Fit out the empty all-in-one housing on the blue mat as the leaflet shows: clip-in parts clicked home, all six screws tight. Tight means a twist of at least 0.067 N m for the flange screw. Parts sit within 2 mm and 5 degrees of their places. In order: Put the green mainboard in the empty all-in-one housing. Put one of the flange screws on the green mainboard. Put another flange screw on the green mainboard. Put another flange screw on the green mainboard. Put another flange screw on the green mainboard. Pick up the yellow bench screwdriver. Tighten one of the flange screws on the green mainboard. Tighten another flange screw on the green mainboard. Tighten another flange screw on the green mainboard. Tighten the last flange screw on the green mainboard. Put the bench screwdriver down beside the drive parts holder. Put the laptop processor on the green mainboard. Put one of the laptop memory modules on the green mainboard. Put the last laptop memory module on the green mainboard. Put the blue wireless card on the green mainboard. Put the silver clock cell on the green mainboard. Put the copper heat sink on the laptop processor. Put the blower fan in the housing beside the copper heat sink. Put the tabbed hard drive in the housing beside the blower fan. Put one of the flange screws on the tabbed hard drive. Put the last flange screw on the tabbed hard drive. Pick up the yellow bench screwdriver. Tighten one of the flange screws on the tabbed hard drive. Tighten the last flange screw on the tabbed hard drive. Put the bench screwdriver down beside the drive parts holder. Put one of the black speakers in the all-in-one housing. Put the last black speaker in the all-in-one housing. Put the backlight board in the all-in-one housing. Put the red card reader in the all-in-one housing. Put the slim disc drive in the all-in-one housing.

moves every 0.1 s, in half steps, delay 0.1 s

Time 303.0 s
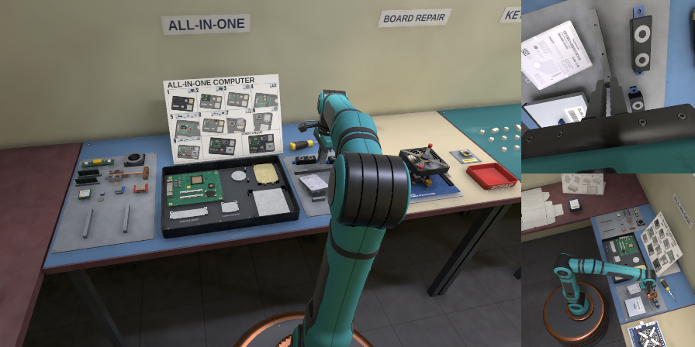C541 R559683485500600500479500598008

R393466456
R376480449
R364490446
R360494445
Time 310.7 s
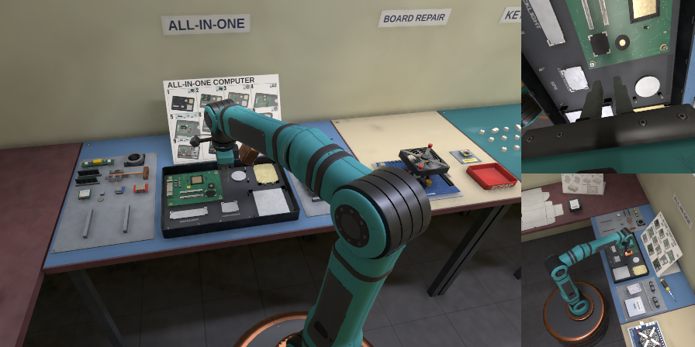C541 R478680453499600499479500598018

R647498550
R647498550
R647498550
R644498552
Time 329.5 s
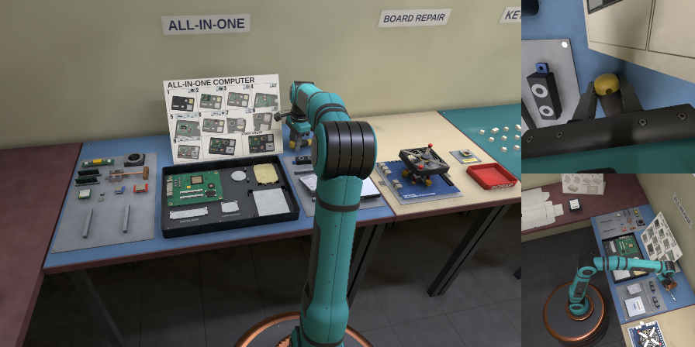C541 R538694519495600498460500592033

R488408512481512549500
R484406517480516552500
R484406519480518555500
R485408522482520555500
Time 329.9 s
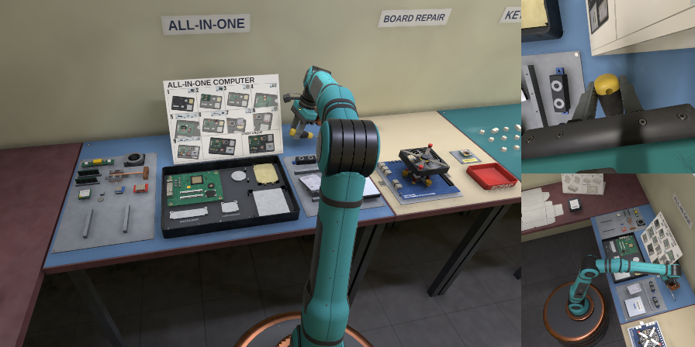C541 R536681521469594489466500594033

R488412521485522556500
R493418523486524557500
R498422520488526557500
R506428518490526557500
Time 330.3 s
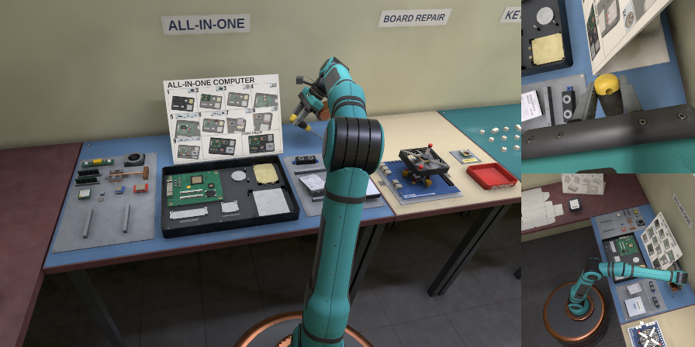C541 R535667525441580487478500598033

R513434515490526557500
R521440510492524558500
R531448506494522558500
R540454502496520558500
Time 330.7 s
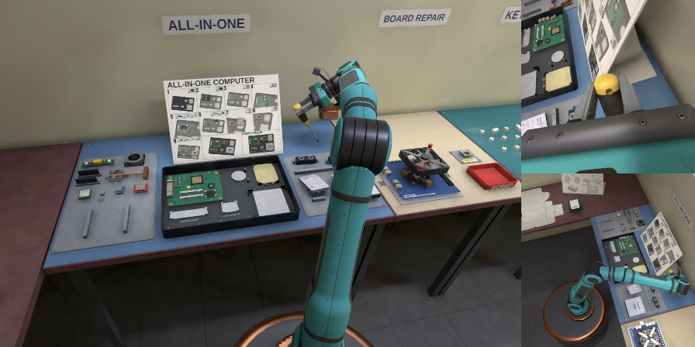C541 R537658528418557493492500600033

R550462500498516558500
R560468497500514558500
R570476497501510558500
R576482496502506556500
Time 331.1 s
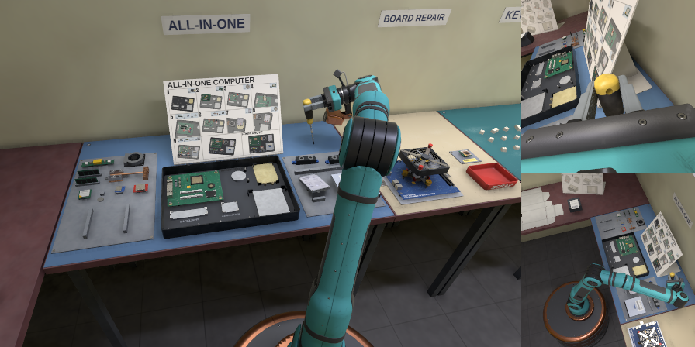C541 R545652528404528500501500600033

R568490495503502548500
R556496497501500538500
R532502495
R518508498500500512500
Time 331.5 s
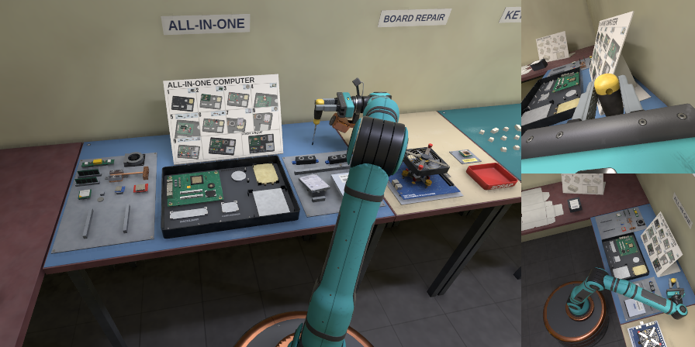C541 R555651528400503502502500600033

R518510498
R524512497500500500500
R534516499500500492500
R536518499500500484500
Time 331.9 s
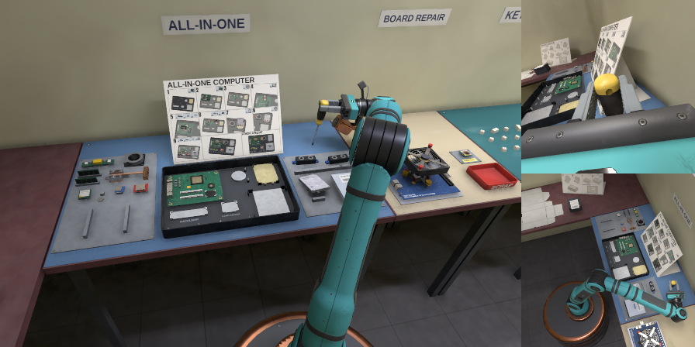C541 R559651527400499502502500600033

R528520499499500470500
R516518500499500460500
R504518500499500452500
R498516500499500448500
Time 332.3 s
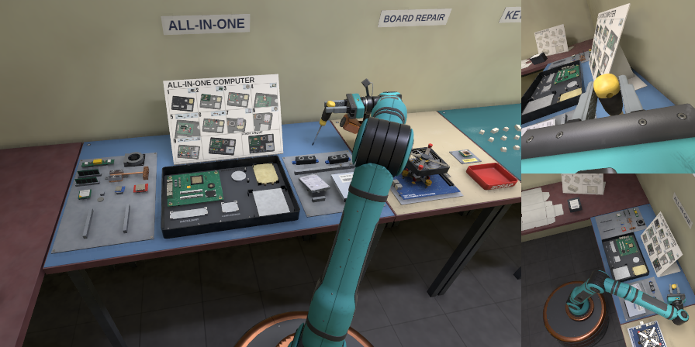C541 R564653527401513502502500600033

R496514500499500448500
R496514498501500446500
R498514498501500448500
R498512498501500446500
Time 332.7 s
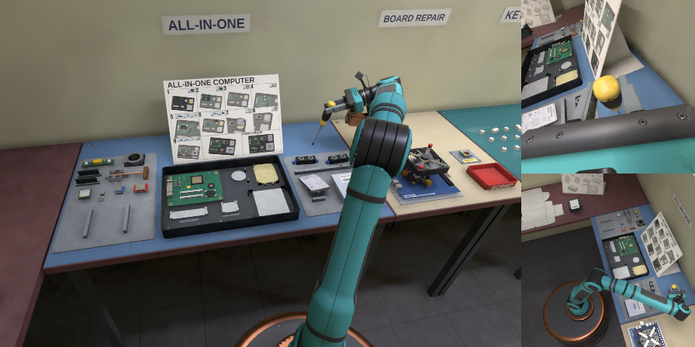C541 R564655527408539501502501600033

R500512500501500446500
R500510500501502446500
R502510500501502446500
R502508500501502448500
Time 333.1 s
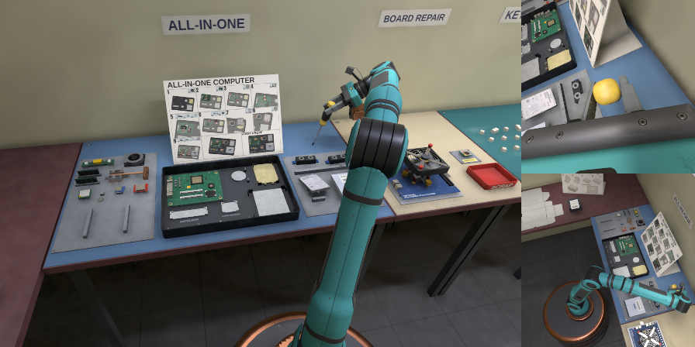C541 R564656527422563501502501600033

R502508500501500446500
R502506500501500446500
R502506498501500446500
R504504498501500448500
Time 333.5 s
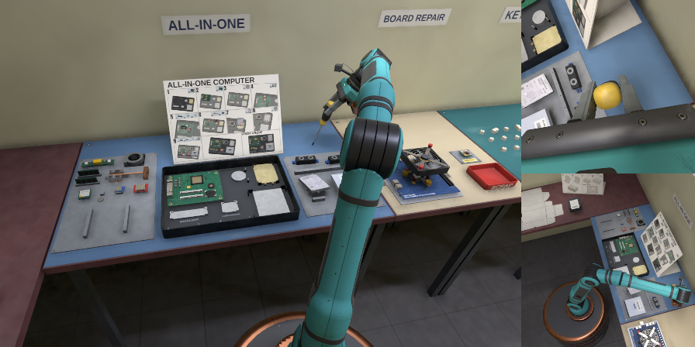C541 R565657527442582500502501600033

R504504498501500448500
R504502500501500448500
R502500500501500456500
R502498500503500466500
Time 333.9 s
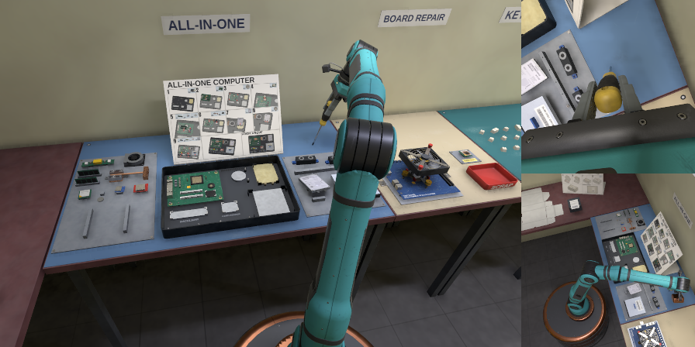C541 R566658527466594500502501600032

R502496498502500478500
R502492498
R502482498500500494497
R502468498
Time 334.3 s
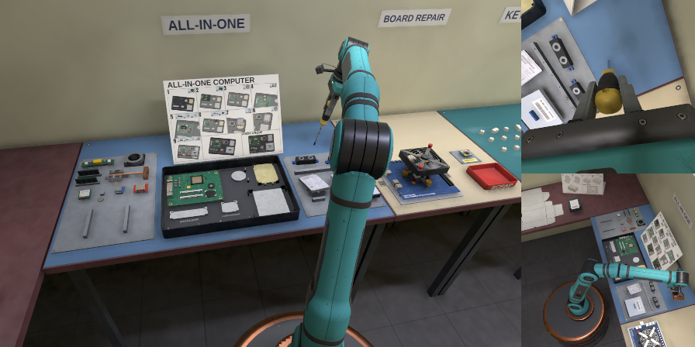C541 R566658527478598500502500600032

R500448498
R500436498
R498446498
hold
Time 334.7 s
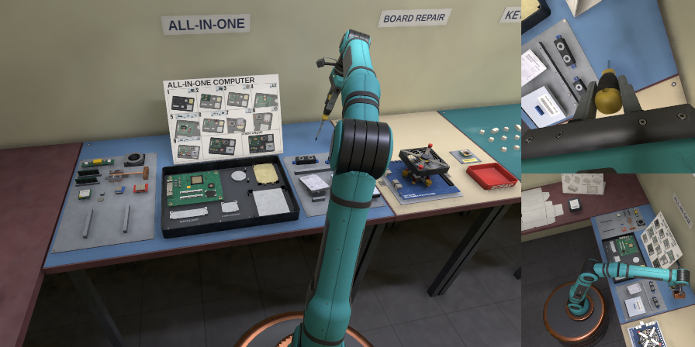C541 R567651527479598500502500600031

hold
hold
hold
R498482496502500500490
R492468494502500500490
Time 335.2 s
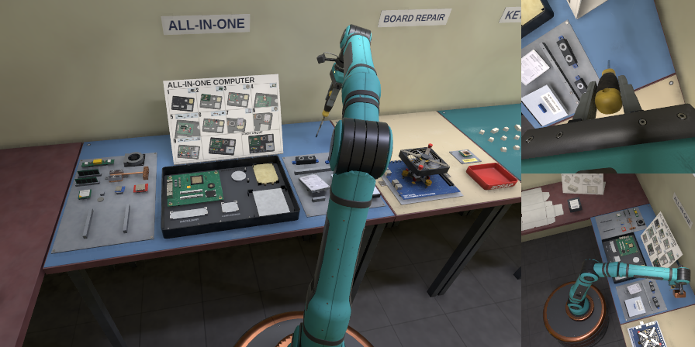C541 R567648527478598500502500600031

R470460483500500500490
R439464469500500500500
R403476454
R377484440502494500500
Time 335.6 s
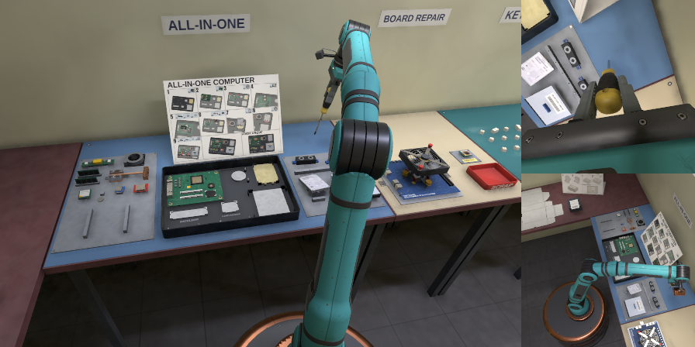C541 R563644526478598500502500600031

R367490435510458498500
R369494436518416498500
R380496440524380495500
R391498447527362494500
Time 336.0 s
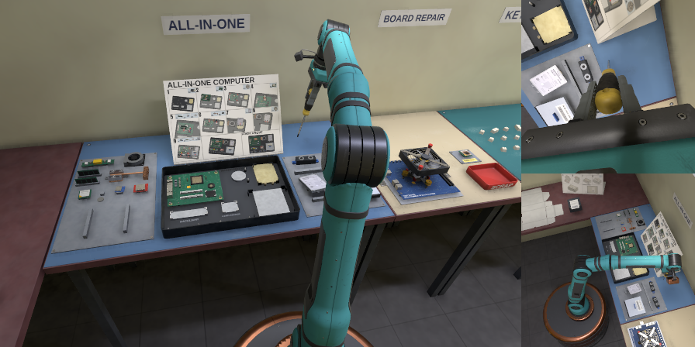C541 R544642517479598501485496599031

R400496451527354494500
R407498453526350494500
R414496456525348496500
R416496457524348495500
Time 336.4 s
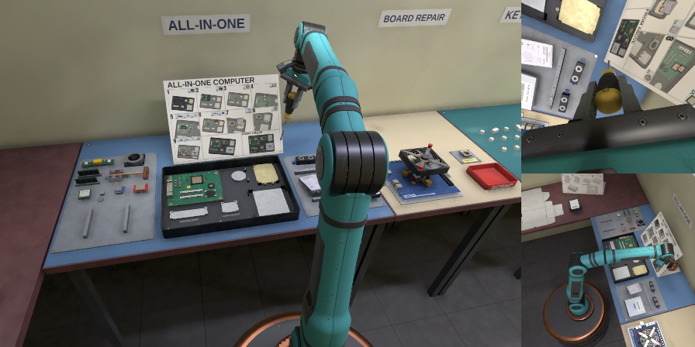C541 R527642509483599500420486559031

R420496459522348495500
R420496460522348495500
R422496460520346494500
R422498461519346496500
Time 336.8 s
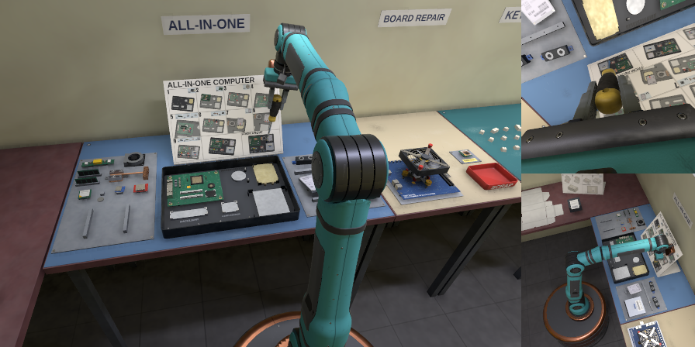C541 R514642503487599500403487479031

R423498461518346495500
R424498461516346495500
R425496460514346495500
R423496461513346495500
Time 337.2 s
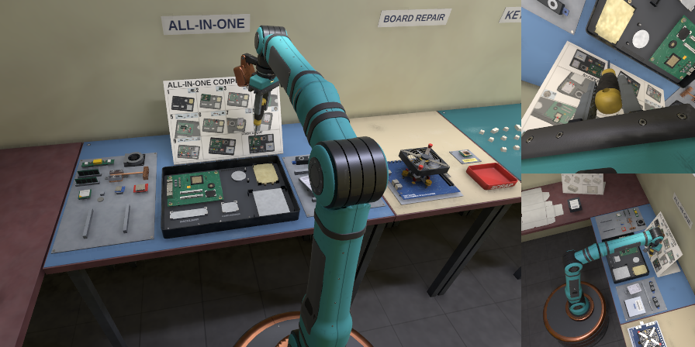C541 R502642497490600500451495413031

R422496459511346495500
R420496459509346493500
R418496458507346493500
R415498458506348494500
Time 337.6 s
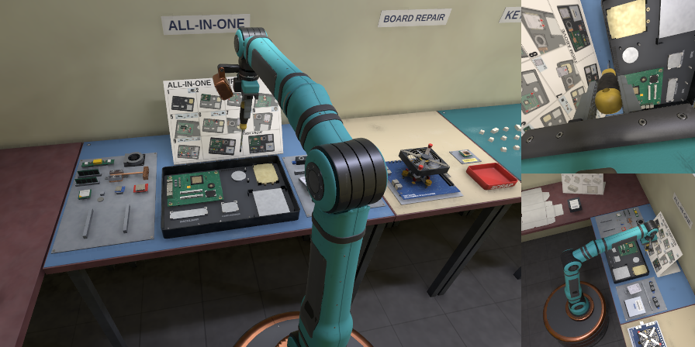C541 R489642491494600500532502405031

R413500458503352495500
R415500457503360494500
R419504459502376496500
R428508463501392497500
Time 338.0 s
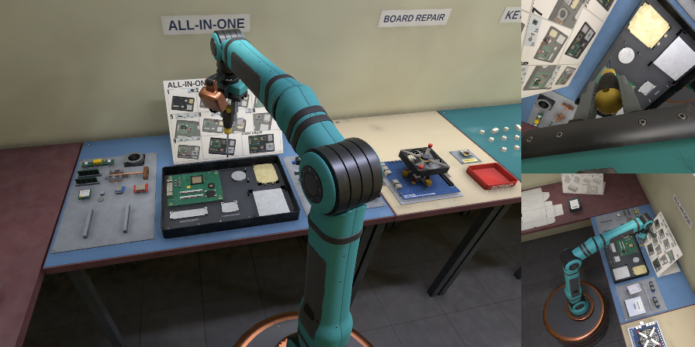C541 R476642484498600500591502458031

R445522471501418498500
R464534480500444498500
R482536488500468500500
R492530493
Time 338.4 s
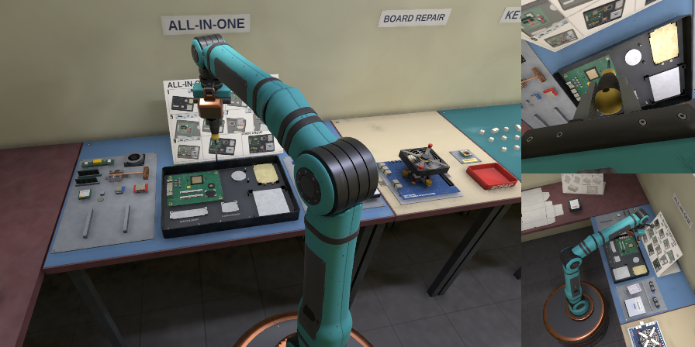C541 R466646480500600500600500508031

R498520496
hold
hold
hold
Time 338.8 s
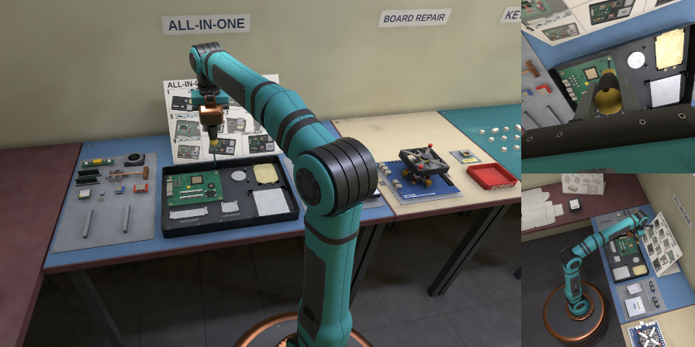C541 R464650479500600500599500514031

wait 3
R505496497
hold
hold
R504502499
R504508499
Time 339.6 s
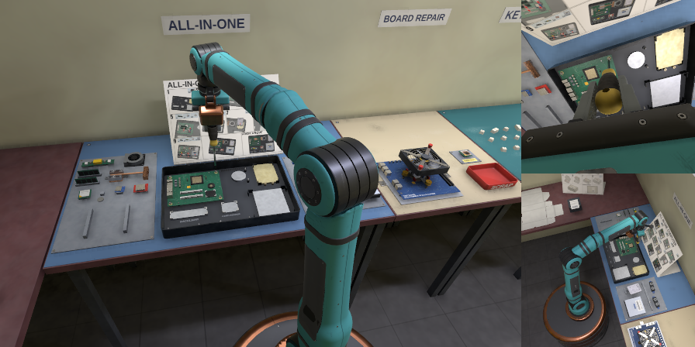C541 R465650479500600500599500514031

R504514499
R504514499500508498500
R508512497500546498500
R510510497500588500500
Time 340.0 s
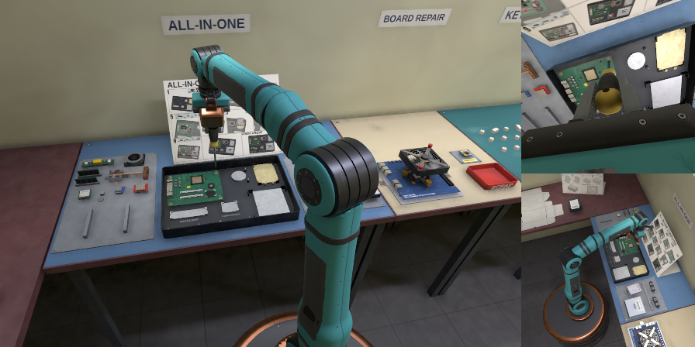C541 R465652479500600500599500514031

R512506495500624500500
R514502493500640500500
R512502491500646498500
R511502491499648498500
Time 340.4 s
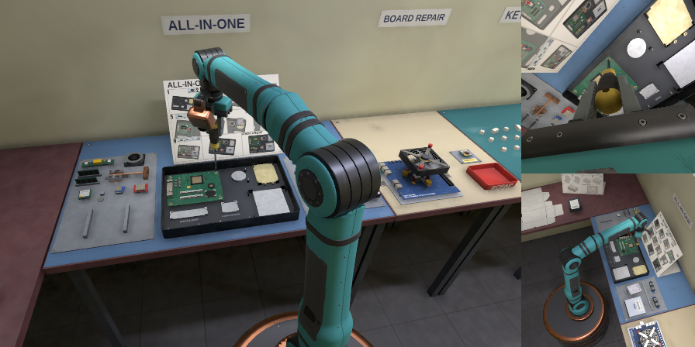C541 R466653479500600500591500460031

R509502489499648498500
R509502487499648499500
R507502485498648499500
R504502484500648500500
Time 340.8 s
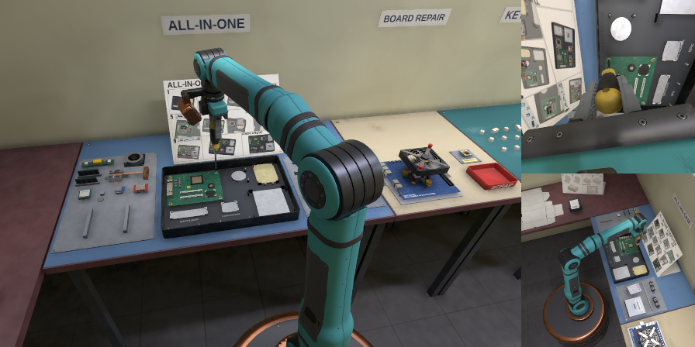C541 R467653477500600500534500406031

R500500486500650500500
R497500486500650500500
R495500489498650499500
R493500490499648498500
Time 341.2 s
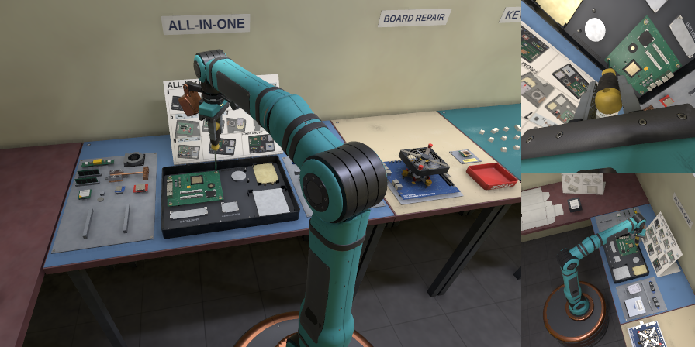C541 R467654475500600500455500410031

R491500492499648498500
R491500492500648500500
R489500494500648500500
R490500499500648500500
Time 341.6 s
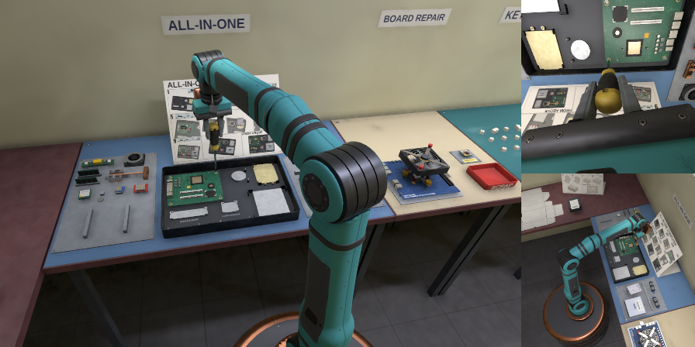C541 R466654474500600500404500470031

R490500501500650500500
R490500503500650500500
R491500505500650500500
R493500508500648500500
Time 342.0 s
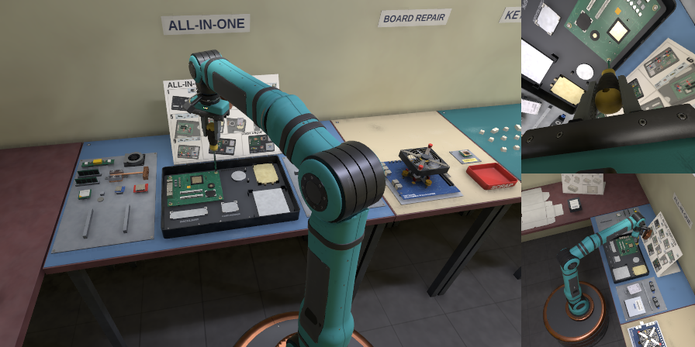C541 R464654474500600500413500549031

R495500510500648500500
R499500512500648500500
R501500512500650500500
R503500511500650500500
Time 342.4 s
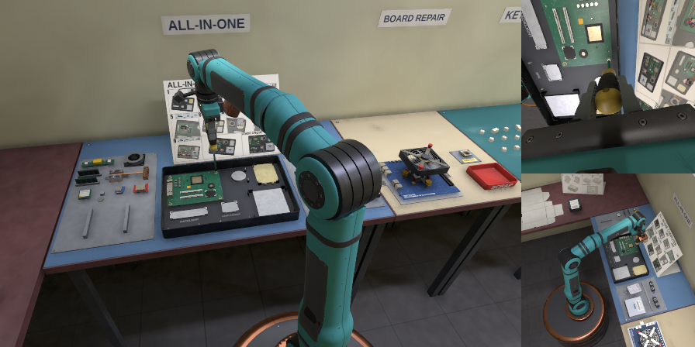C541 R463654476500600500475500597031

R506500510500648500500
R505500507500616500500
R506500504500572500500
hold
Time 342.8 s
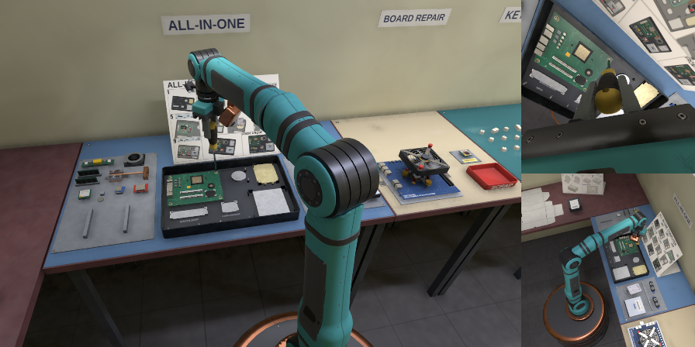C541 R463654478500600500551500586031

hold
hold
R502500499
hold
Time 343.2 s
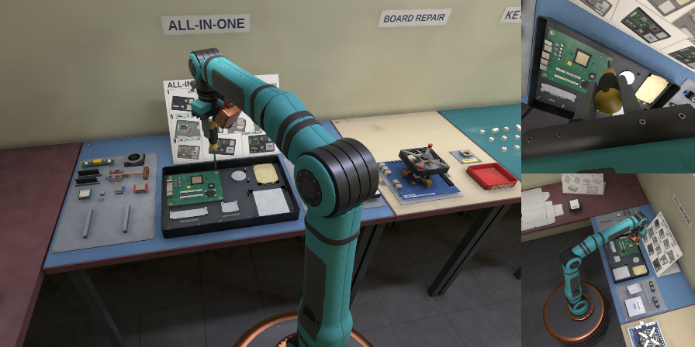C541 R463654478499600500563500578031

R502494499
R502486499500492500500
R499484496500458500500
R498486491500416500500
R499492488500378500500
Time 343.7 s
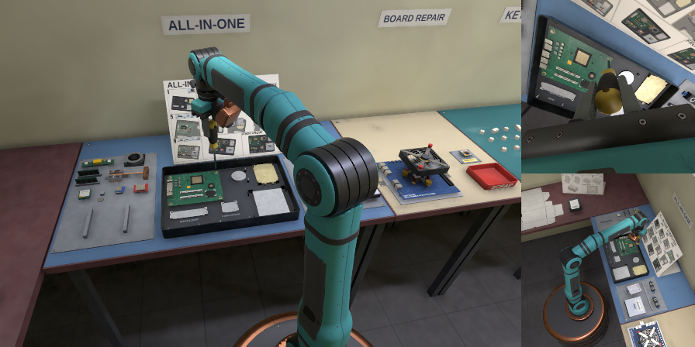C541 R463653478500600500559500581031

R499496487500360500500
R502496487502352499500
R504496485502350500500
R507496486502350500500
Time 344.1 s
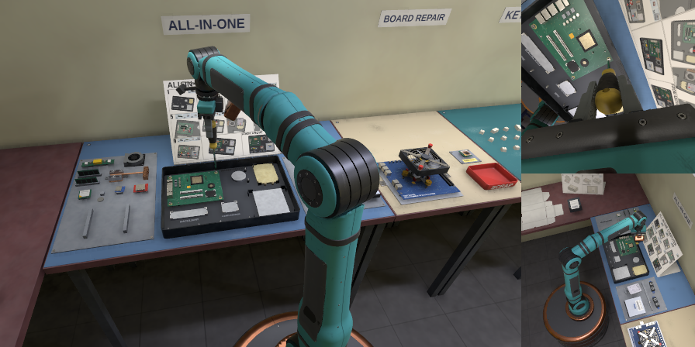C541 R463652477500600500493500600031

R508498488500350500500
R510498489500348500500
R512498492500348500500
R515496493498348501500
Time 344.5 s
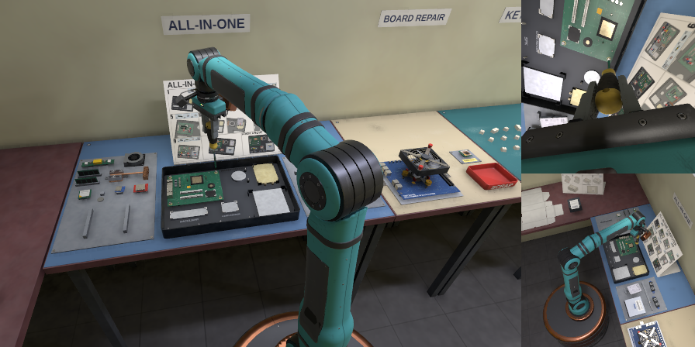C541 R464652475500600500422500563031

R515496494498350501500
R514496498501352502500
R514496499500354502500
R512496502500356502500
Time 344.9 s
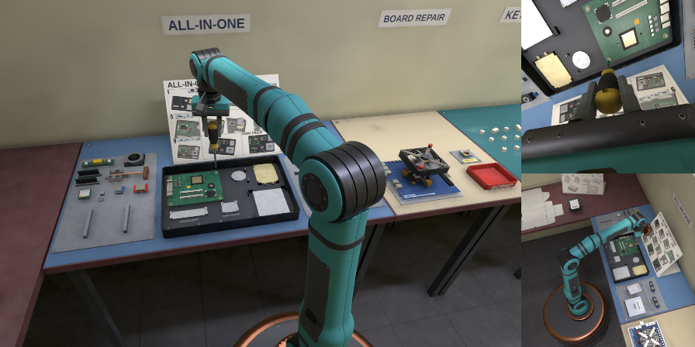C541 R465652474500600500401500486031

R511496504500356500500
R510498506500354500500
R509498508500354500500
R507496510500352500500
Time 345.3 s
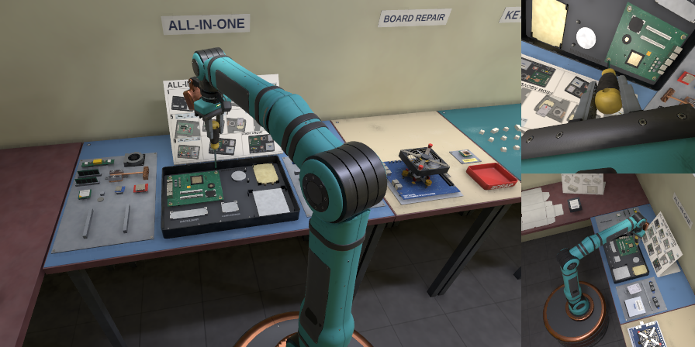C541 R467652475500600500440500420031

R505496511500350500500
R503496512500348500500
R498498510498348500500
R496498510498348500500
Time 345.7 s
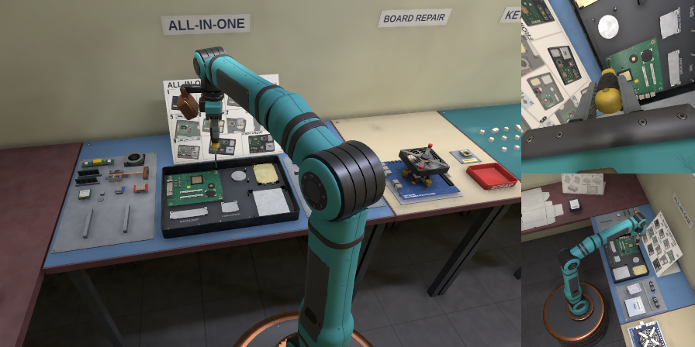C541 R468652477500600500517500401031

R495500507499364502500
R497506505499408502500
R501510501500468500500
R505508496500540500500
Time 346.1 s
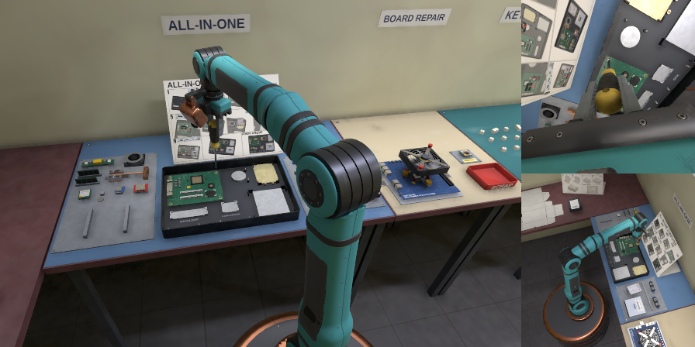C541 R467653478500600500579500439031

R507504493500596500500
R508500488500632500500
R508500486499646499500
R504500486498650499500
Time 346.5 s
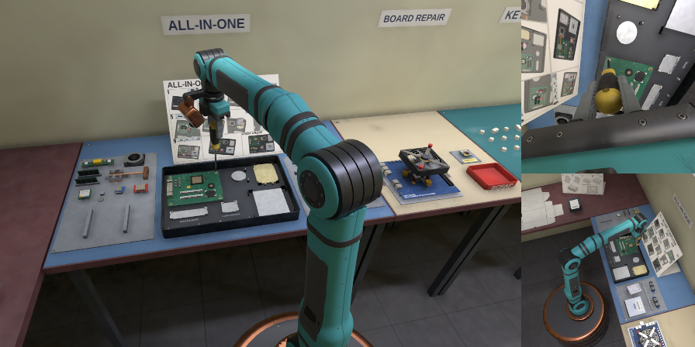C541 R467654478500600500553500415031

R503500486498648499500
R500500486500648500500
R497500486500646500500
R495500487500646498500
